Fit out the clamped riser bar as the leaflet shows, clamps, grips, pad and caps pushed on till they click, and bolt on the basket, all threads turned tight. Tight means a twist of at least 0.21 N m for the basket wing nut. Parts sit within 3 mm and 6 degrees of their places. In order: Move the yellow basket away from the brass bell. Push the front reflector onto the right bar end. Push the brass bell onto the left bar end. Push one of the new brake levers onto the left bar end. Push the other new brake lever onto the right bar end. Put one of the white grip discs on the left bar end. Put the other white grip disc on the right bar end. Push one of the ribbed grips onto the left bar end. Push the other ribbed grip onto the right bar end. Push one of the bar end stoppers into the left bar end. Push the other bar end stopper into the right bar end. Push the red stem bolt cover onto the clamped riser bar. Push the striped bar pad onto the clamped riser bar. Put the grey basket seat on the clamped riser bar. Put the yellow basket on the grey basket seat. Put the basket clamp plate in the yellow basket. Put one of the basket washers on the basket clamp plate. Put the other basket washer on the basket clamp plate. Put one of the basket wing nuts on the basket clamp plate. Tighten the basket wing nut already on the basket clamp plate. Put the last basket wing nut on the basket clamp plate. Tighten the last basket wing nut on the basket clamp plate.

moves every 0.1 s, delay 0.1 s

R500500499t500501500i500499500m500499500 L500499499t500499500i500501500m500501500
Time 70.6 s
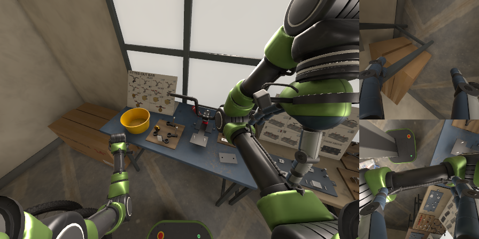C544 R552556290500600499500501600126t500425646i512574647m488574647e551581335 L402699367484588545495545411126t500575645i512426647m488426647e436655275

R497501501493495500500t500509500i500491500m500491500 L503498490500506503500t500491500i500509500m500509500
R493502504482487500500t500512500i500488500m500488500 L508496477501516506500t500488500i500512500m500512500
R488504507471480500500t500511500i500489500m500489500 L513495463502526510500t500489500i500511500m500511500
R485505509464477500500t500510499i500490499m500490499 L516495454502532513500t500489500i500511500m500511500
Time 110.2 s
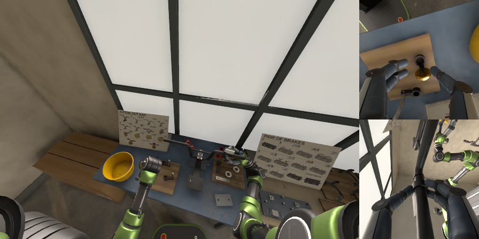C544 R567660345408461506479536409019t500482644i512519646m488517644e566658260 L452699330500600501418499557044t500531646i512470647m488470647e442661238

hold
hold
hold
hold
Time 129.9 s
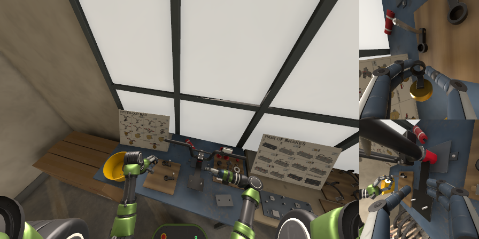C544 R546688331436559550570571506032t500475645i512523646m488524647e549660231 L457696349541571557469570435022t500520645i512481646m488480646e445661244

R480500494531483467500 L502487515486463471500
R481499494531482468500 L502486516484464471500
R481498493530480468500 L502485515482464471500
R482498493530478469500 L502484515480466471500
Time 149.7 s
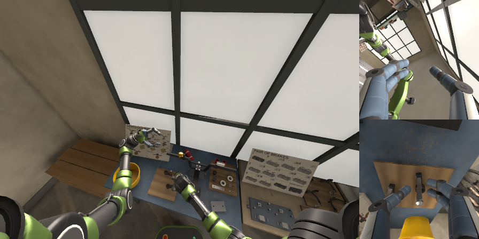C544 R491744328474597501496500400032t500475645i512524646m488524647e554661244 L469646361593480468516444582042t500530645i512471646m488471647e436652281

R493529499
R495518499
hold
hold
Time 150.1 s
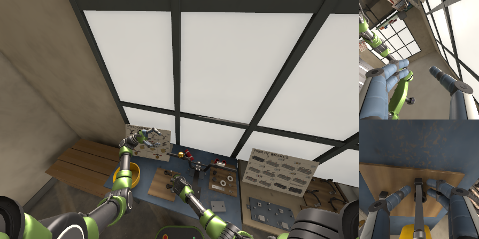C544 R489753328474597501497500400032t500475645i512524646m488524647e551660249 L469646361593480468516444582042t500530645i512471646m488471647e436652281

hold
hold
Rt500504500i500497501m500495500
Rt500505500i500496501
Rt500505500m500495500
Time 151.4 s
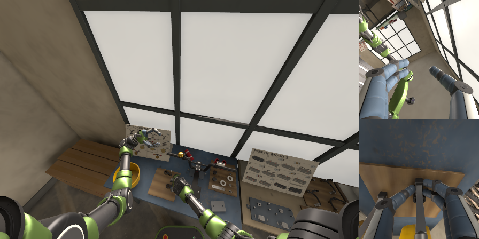C544 R488753328474597501497500400014t500484646i512516647m488514648e550660250 L469646361593480468516444582042t500530645i512471646m488471647e436652282

Rt500528485i500480491m500478490
Rt500536477i500473486m500471485
Rt500533479m500471485
Ri500473486
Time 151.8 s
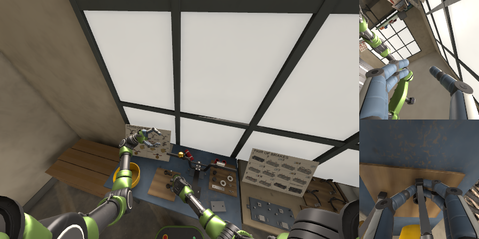C544 R488753328474597501497500400009t500488644i512515646m488513647e550660249 L469646361593480468516444582042t500530645i512471646m488471647e436652281

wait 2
R501490499500501500500
R500480499499504500500
R497478498496514502500t500529483i500475488m500472486
R494483497493525503500t500524488i500479491m500476489
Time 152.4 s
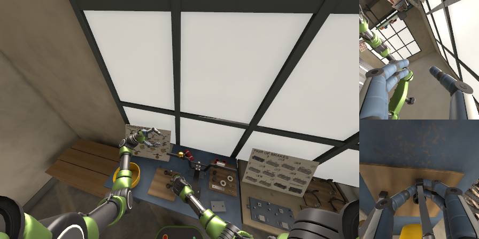C544 R489751328474597501496500400009t500488644i512515646m488513647e551660248 L469646361593480468516444582042t500530645i512471646m488471647e436652281

R492490495492534504500t500522489i500480491m500478490
R491495495492540504500
R490497494495542504500t500524487i500479490m500476489
R491499494497543504500t500527485i500477489m500474487
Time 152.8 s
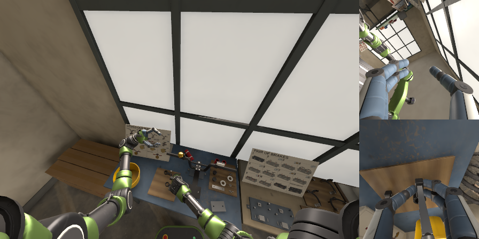C544 R486747327471596502467492406010t500487644i512515646m488513647e550660249 L469646361593480468516444582042t500530645i512471646m488471647e436652281

R491499493500544502500t500530482i500474487m500471485
R492499492502544500500t500531481i500473486m500470484
R494499491502545496500
R495498489502544493500
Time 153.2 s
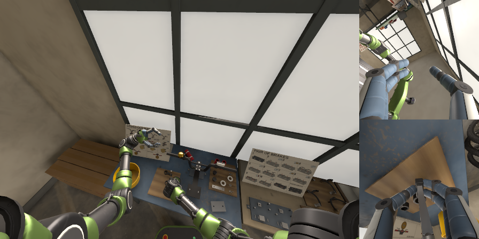C544 R484747325472595513429488430009t500488644i512514646m488513647e546660251 L469646361593480468516444582042t500530645i512471646m488471647e436652281

R496497488501544491500
R497497486500544491500
R497498485500545493500
R498499485500543495500
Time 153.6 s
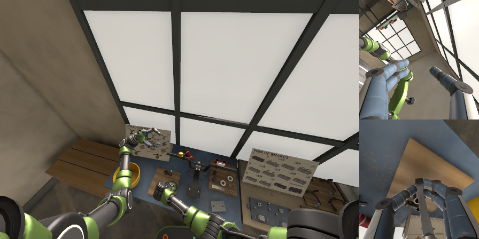C544 R482747322488596524405496469009t500488644i512514646m488513647e536658256 L469646361593480468516444582042t500530645i512471646m488471647e436652281

R499499488500532496500
R500499493499519498500
hold
Rt500526486i500476489m500474487
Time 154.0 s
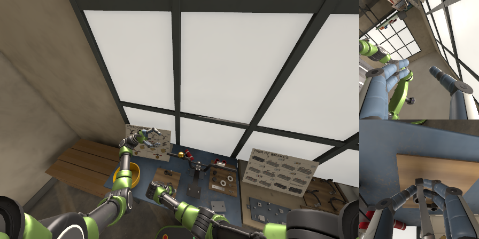C544 R482747319502596527400501507009t500488644i512515646m488513647e527654261 L469646361593480468516444582042t500530645i512471646m488471647e436652281

Rt500522490i500480491m500477490
hold
R501501499500499501500t500522489
R503507500501496504500
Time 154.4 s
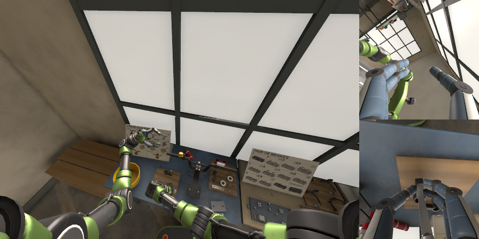C544 R482747318503597526400501509010t500487645i512514646m488513647e526654262 L469646361593480468516444582042t500530645i512471646m488471647e436652281

R504514500502493507500
R505517500503493508500
R504516499502494506500
R502511499
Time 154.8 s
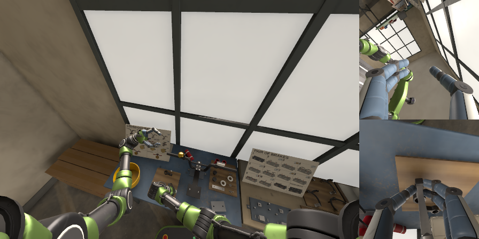C544 R483750319497596527400496504010t500487645i512514646m488513647e530655261 L469646361593480468516444582042t500530645i512471646m488471647e436652281

R501506499
hold
hold
hold
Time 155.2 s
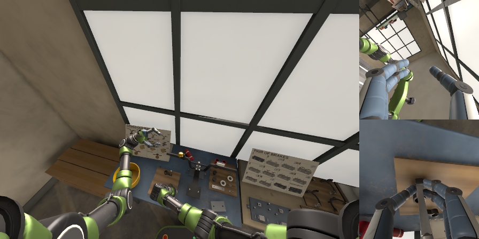C544 R483753319493596528400493501010t500487645i512514646m488513647e530655260 L469646361593480468516444582042t500530645i512471646m488471647e436652281

hold
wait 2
Rt500512495i500490496m500488495
Rt500501500i500499500m500499500
Rt500498500i500501500m500501500
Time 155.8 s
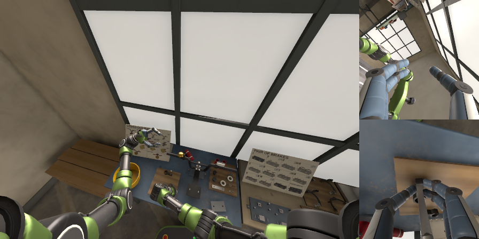C544 R483753319493596528400493501011t500486645i512515646m488513647e531655260 L469646361593480468516444582042t500530645i512471646m488471647e436652281

Rt500497500i500503500m500503500
Rt500497499i500504499m500503499
Rt500492500i500508500m500510499
Rt500492500
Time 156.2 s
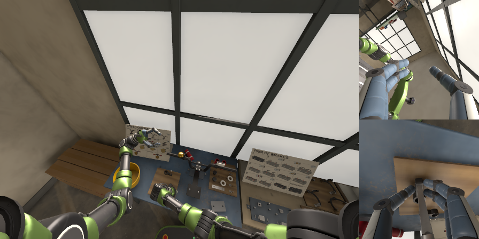C544 R483753319493596528400493501017t500483645i512518646m488516647e531655260 L469646361593480468516444582042t500530645i512471646m488471647e436652281

Rt500494501m500507500
Ri500502500
hold
Rt500499500
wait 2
R502485495 L504507496510497509500t500496500i500505500m500505499
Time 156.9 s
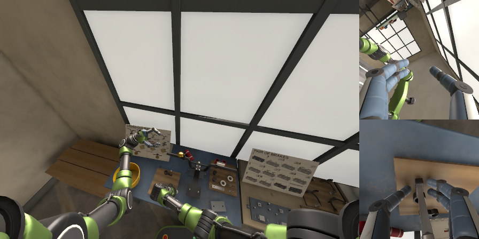C544 R483753319493596528400493501032t500475645i512524647m488524647e531655260 L469646361593480468516444582042t500530645i512471646m488471647e436652281

R503470490 L507516493520495518500
R503457481497497500500 L510523490529493525500m500505500
R504452473493493500500 L511527488534493529500t500493499i500505499m500506499
R506457464484487499500 L511529488536495530500t500499500i500501500m500501500
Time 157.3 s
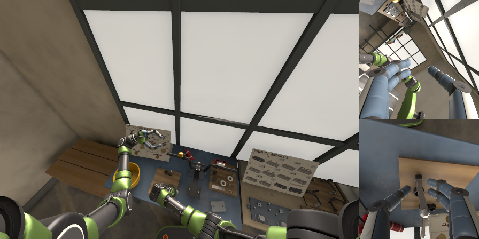C544 R483745316493596527400493500032t500475645i512524647m488524647e535657256 L471651359596501471522433571033t500526645i512475646m488476646e436653280

R510464460476481499500 L511530488537497530500t500492498i500507499m500506499
R524473469472479500500 L511530489537500530500t500502501i500499501m500498501
R540478484472480503500 L511531489538503529500
R556484501477483506500 L511531488538505529500
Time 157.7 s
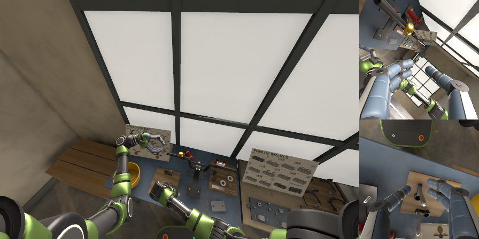C544 R487734305491600503402491484032t500475645i512524647m488524647e542659252 L474661356590540483544421543026t500522645i512479646m488478646e437655275

R565487514483486509500 L511532487537508529500i500498500
R569490521490488510500 L511532486536510529500
R570492525495489511500 L510532486536512529500
R570492526500489510500 L510532485535515529500
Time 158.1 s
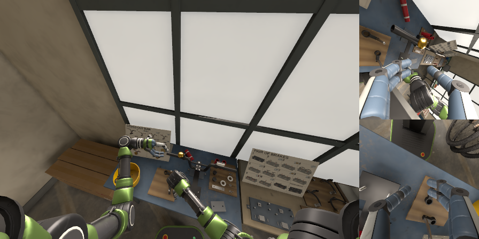C544 R505730308482597482407478472032t500475645i512524647m488524647e551661248 L476672353572569498569428508032t500525646i512476647m488476647e440657269

R570492526504489509500 L509532484534517528500
R570492526508489508500 L508532484533520528500
R569491526510489506500 L508532483532522528500
R564491524512490504500 L508531482531524527500
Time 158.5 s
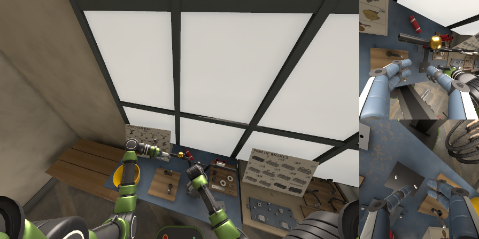C544 R526728317474595482413469461032t500475645i512524647m488524647e556661241 L478683349550585516585455472032t500525646i512476647m488476647e443659261

R555492520512491503500 L507531481529526527500
R538494514 L506530480527528527500
R522496507 L505530480525530526500
R509498503 L505529480523532526500
